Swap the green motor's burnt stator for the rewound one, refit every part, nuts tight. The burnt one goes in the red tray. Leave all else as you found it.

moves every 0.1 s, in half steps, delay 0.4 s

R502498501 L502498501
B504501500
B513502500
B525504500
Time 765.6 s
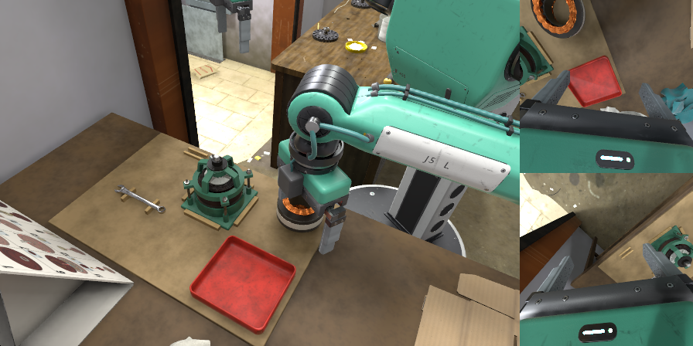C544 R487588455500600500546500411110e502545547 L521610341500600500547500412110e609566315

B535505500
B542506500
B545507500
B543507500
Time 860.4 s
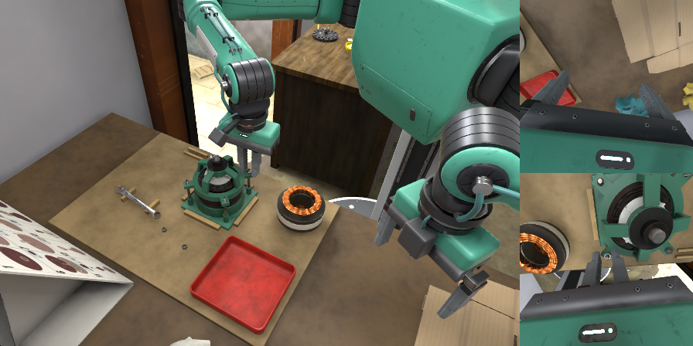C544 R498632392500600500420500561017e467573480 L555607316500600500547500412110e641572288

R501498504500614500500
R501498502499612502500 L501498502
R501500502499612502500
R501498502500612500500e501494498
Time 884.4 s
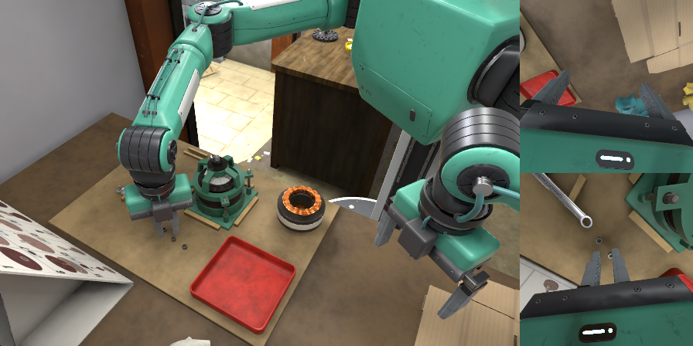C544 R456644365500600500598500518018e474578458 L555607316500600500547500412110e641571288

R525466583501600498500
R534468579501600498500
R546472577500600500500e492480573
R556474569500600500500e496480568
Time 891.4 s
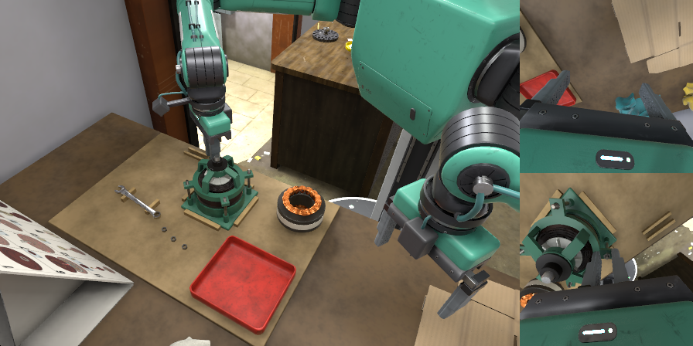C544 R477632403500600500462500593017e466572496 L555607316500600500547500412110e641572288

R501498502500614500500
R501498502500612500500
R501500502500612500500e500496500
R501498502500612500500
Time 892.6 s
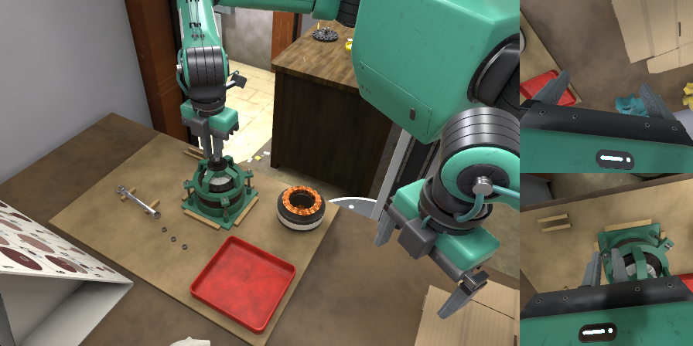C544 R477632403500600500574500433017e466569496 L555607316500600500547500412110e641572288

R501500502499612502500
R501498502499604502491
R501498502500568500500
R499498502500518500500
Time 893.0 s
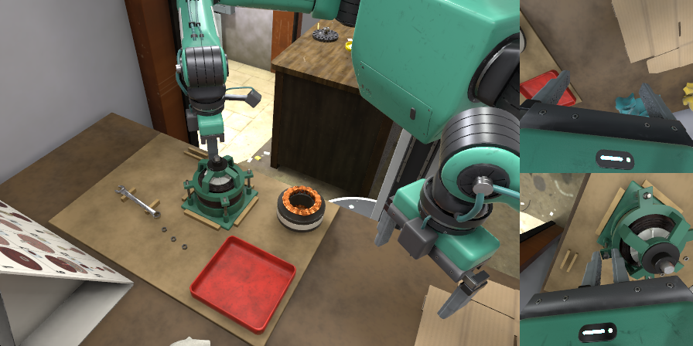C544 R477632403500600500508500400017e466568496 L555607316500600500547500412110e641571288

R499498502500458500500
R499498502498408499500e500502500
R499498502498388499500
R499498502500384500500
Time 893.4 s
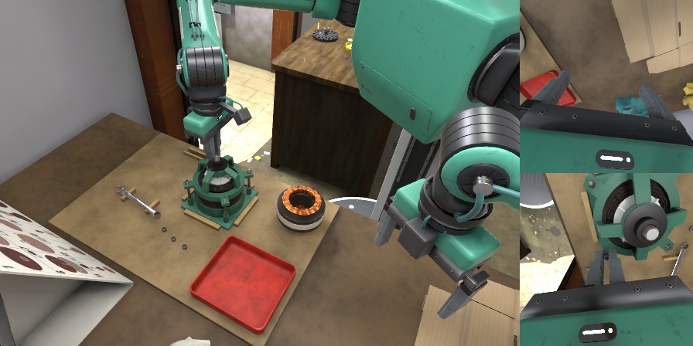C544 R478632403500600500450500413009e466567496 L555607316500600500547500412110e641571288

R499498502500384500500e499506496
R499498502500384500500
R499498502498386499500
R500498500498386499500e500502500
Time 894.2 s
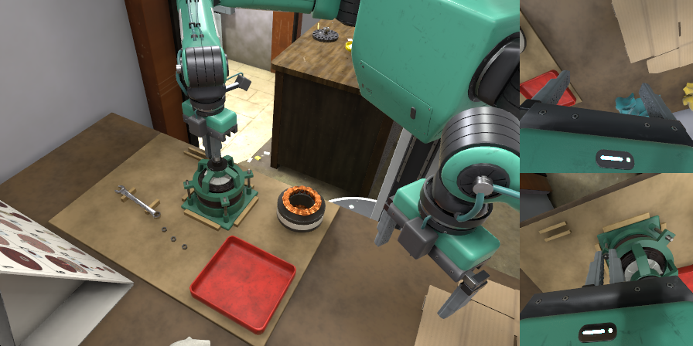C544 R477632404500600500585500447009e466569496 L555607316500600500547500412110e641571288

R502498501498386499500
R502498501498386499500e500502500
R502498501500386500500
R502498501500386500500
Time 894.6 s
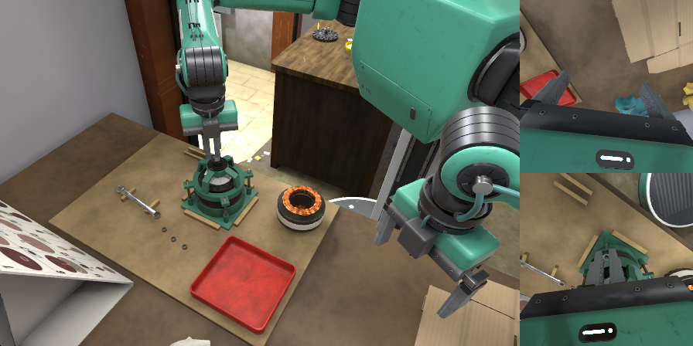C544 R477632404500600500591500541009e466570496 L555607316500600500547500412110e641571288

R502498501498386499500e499504502
R502498501498386499500
R502498501498388499500
R502498501500386500500e500502500
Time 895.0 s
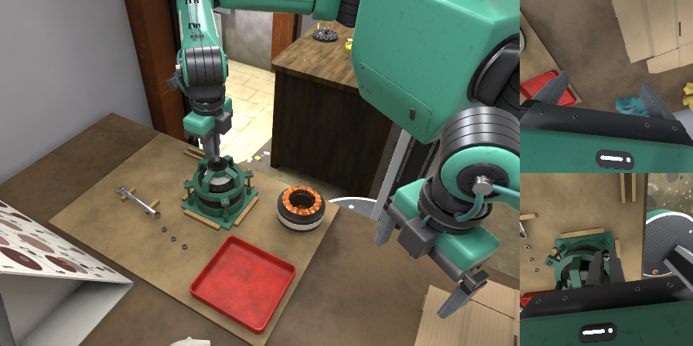C544 R477632403500600501527499596009e466571496 L555607316500600500547500412110e641572288

R501498502500386500500
R501498502501386498500
R501498502499386498500e499504502
R501498502498394499500
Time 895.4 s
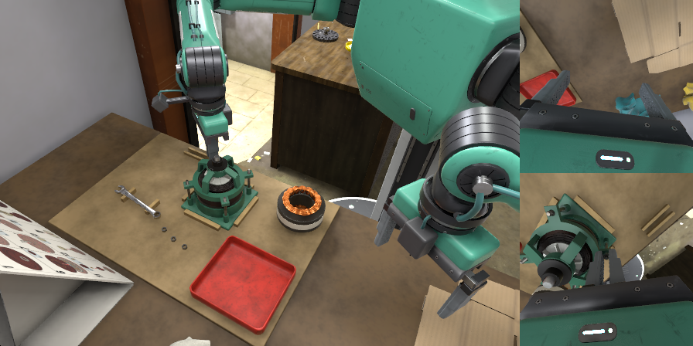C544 R477632403500600500443500583009e466571496 L555607316500600500547500412110e641572288

R501498502500434500500
R501498502500478500500
hold
hold
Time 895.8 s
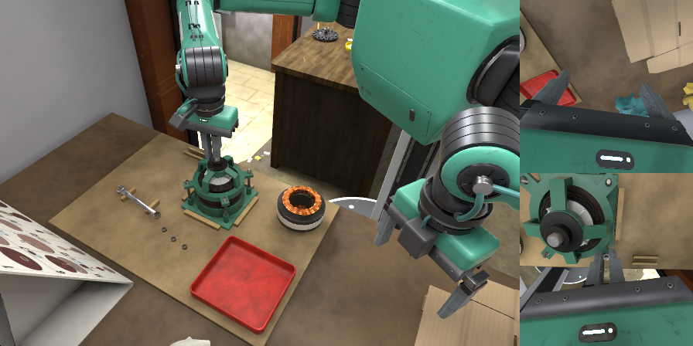C544 R477632403500600500401500512009e466572496 L555607316500600500547500412110e641572288

R501498502500506500508
R501498502500520500500
R501498502500556500500
R499498502500592500500e500494500
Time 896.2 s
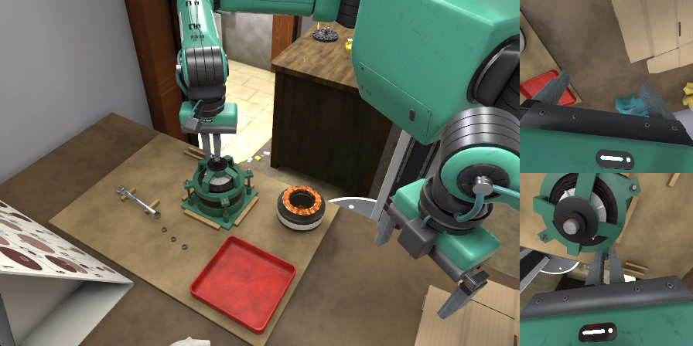C544 R477632403500600500400500502009e466572496 L555607316500600500547500412110e641572288

R499498504499608502500
R501498502499614502500
R503500503500612500500e500498500
R501500502500612500500
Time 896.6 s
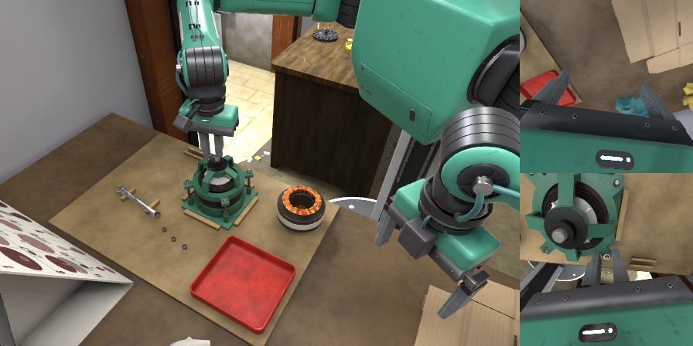C544 R477632403500600500409500542017e466572496 L555607316500600500547500412110e641572288

R499498502500612500500
R501498502500614500500e500498500
R501498502500614500500
R501498502499612502500
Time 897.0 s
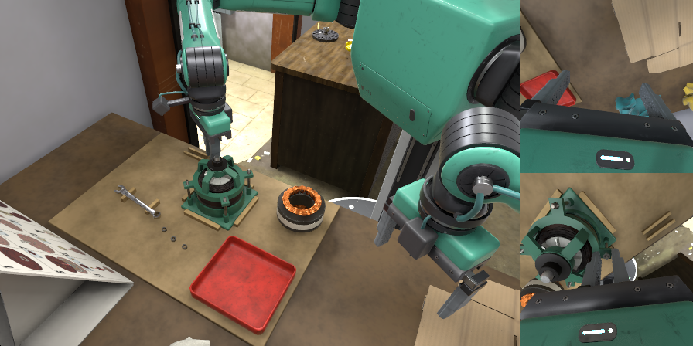C544 R477632403500600500462500593017e466571496 L555607316500600500547500412110e641572288

R501498502500612500500e500496494
R501498502500614500500
R501498502500614500500
R501500504500612500500e501496496
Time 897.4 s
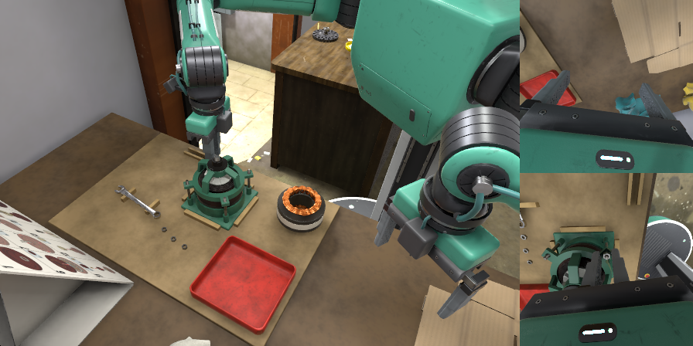C544 R477632403500600500555500584017e466571496 L555607316500600500547500412110e641572288

R499498502500612500500
R501498502500614500500
R501498502500614500500e501492498
R501498504500612500500
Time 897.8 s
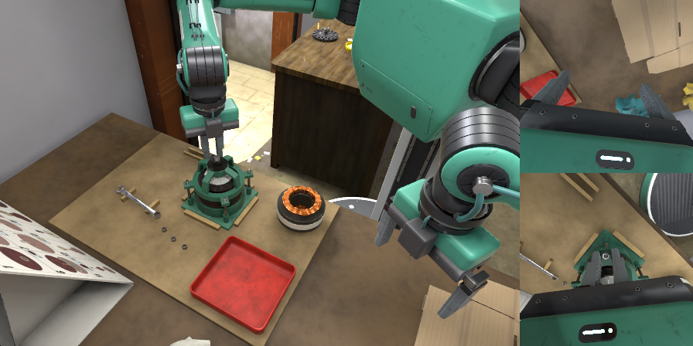C544 R477632403500600500599500513017e466570496 L555607316500600500547500412110e641571288

R501498502500610500500
R501500502500612500500
R501498502500612500500e501492498
R501498502500614500500
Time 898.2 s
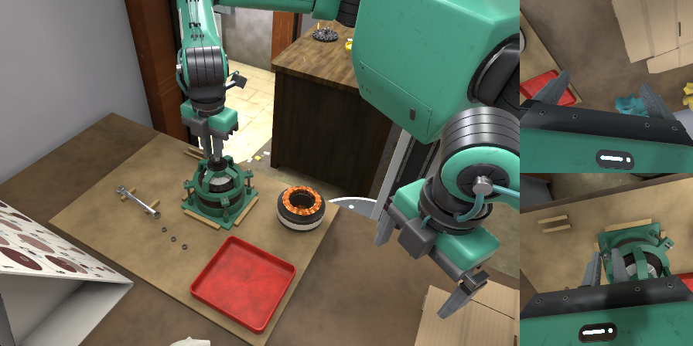C544 R477632403500600500581500441017e466569496 L555607316500600500547500412110e641572288

R501498502499612502500
R501498502499604502491
R499498502500566500500e500496500
R499498502500518500500
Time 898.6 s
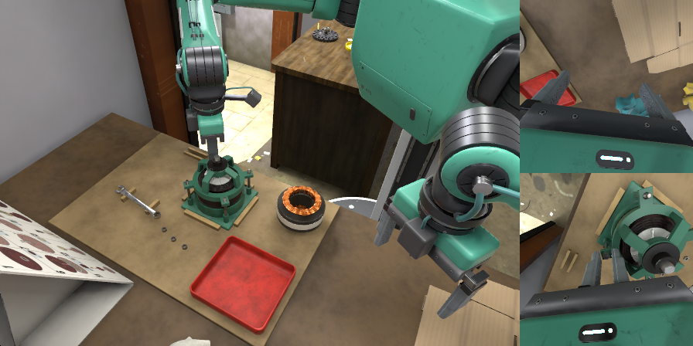C544 R477632403500600500497500400017e466567496 L555607316500600500547500412110e641571288

R499498502500458500500
R499498502500410500497
R499498502500390500500e499502502
R499498502498384499500
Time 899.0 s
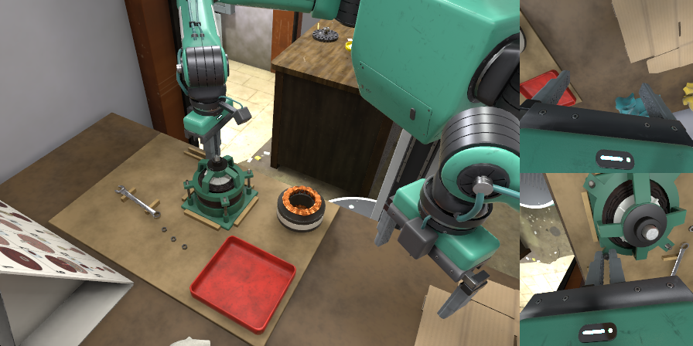C544 R478632403500600500450500413009e466567496 L555607316500600500547500412110e641571288

R499498502500384500500
R499498502500384500500e499508496
R499498502500384500500
R500498500498384499500e500500500
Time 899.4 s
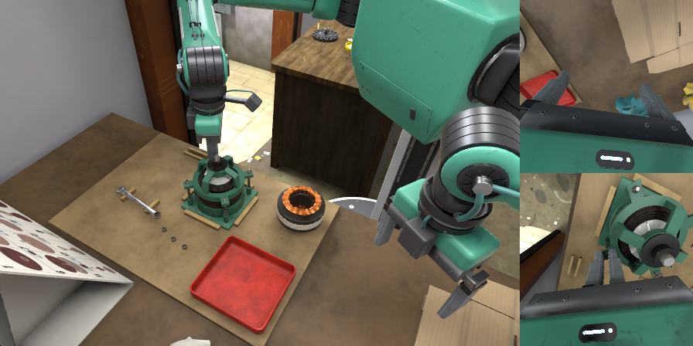C544 R478632403500600500524500403009e466568496 L555607316500600500547500412110e641572288

R500498500498384499500
R500498500500386500500
R500498500500384500500
R500498500500384500500e499502496
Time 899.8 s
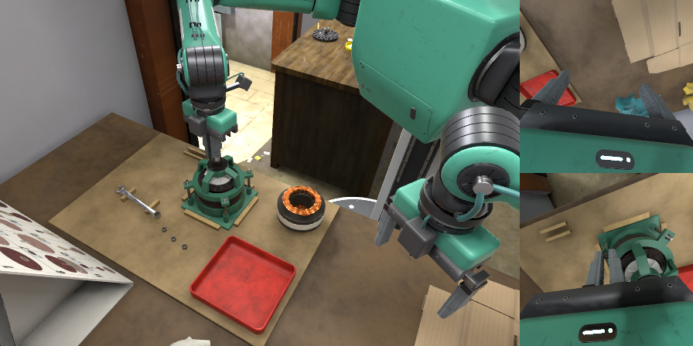C544 R477632404500600500590500456009e466569496 L555607316500600500547500412110e641571288

R502498501498384499500
R502498501498386499500
R502498501500384500500e500502500
R502498501500386500500
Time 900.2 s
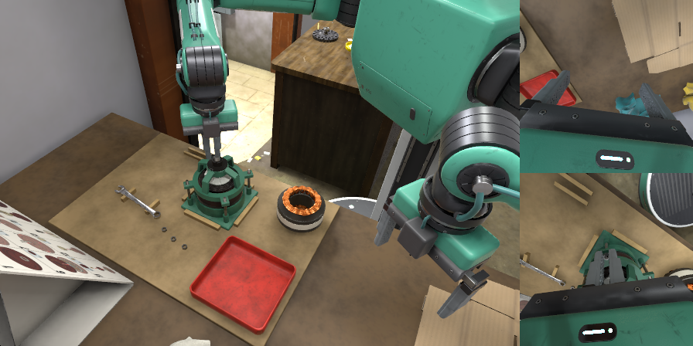C544 R477632404500600500591500541009e466570496 L555607316500600500547500412110e641571288

R502498501501386498500
R502498501499386498500e500504500
R502498501498386499500
R502498501500386500500
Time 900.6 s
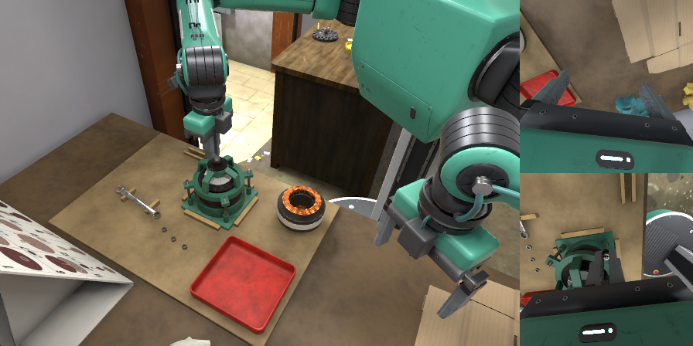C544 R477632403500600500528500596009e466571496 L555607316500600500547500412110e641571288

R501498502500386500500e499506496
R501498502498386499500 Le496498499
R501498502498386499500e500504500
R501498502500394500500
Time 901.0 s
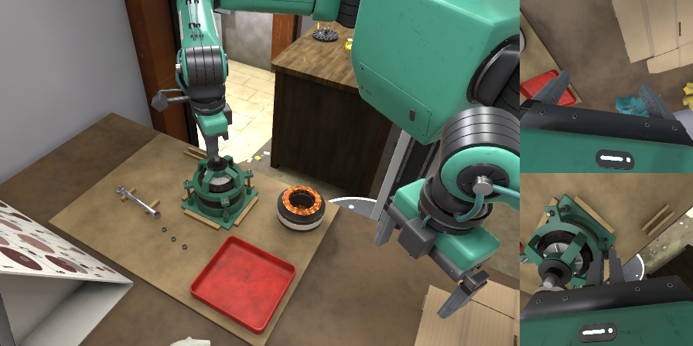C544 R477632403500600500444500583009e466572496 L555607316500600500547500412110e641572288

R501498502500434500500
R501498502501478498500
hold
hold
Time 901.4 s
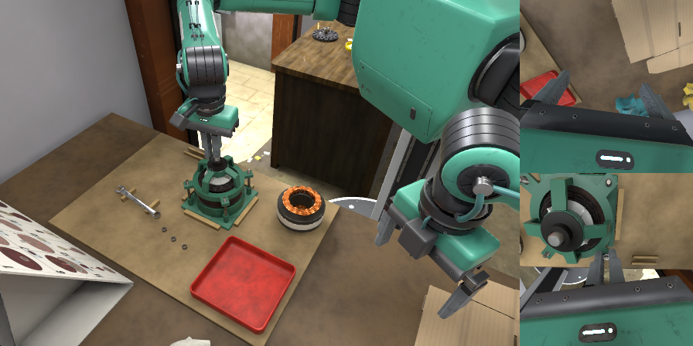C544 R477632403500600500401500512009e466572496 L555607316500600500547500412110e641572288

R501498502500506500508
R501498502500520500500
R501498502500556500500e500496500
R501498504499592502500
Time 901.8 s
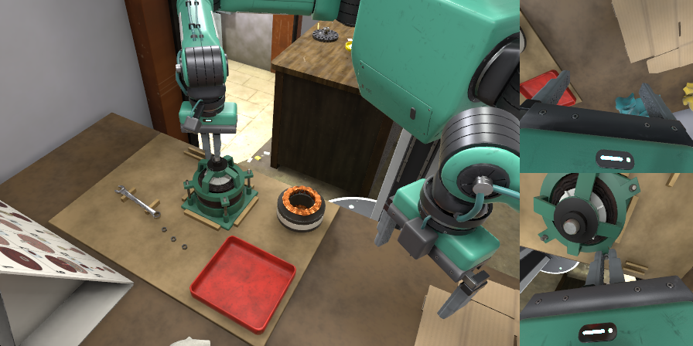C544 R477632403500600500400500502009e466573496 L555607316500600500547500412110e641572288

R501498504499610502500e501494498
R501500502500612500500
R499498502500612500500
R499498502500612500500e500496500
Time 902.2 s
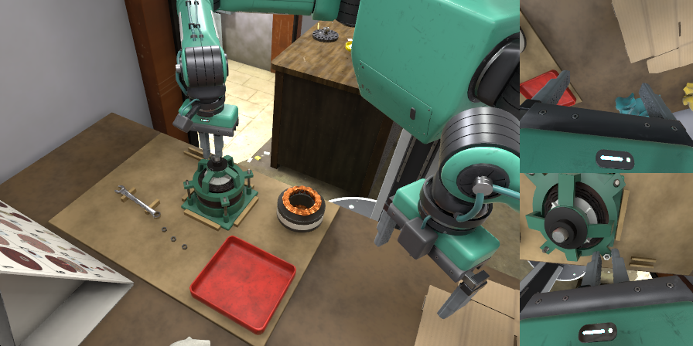C544 R477632403500600500409500542017e466572496 L555607316500600500547500412110e641572288

R501500502499612502500
R501498502499612502500
R501498502500612500500e500496500
R501498502500614500500
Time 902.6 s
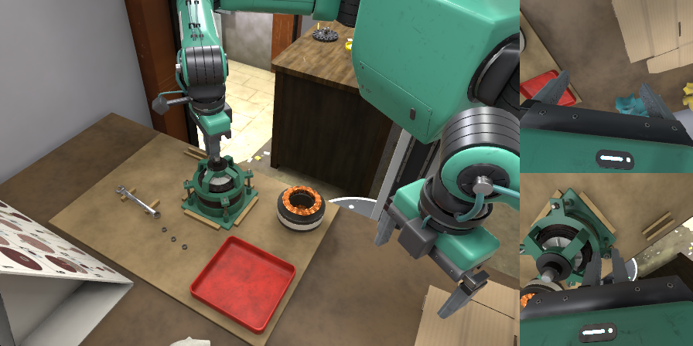C544 R477632403500600500473500596017e466571496 L555607316500600500547500412110e641572288

R501498502500614500500
R501500502500612500500e500496500
R501500502500612500500
R501498502500612500500
